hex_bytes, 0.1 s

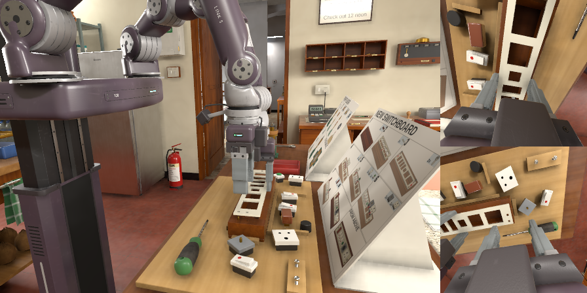R 42 212 546, 0 100 -1, -27 -1 -96, 59. L 86 281 698, 1 100 0, -97 1 26, 57. Base. Camera 363, -1 24 97, 100 3 0

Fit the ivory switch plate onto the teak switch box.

8008008008008008005FE7F28078197E27F981C7F4800800800
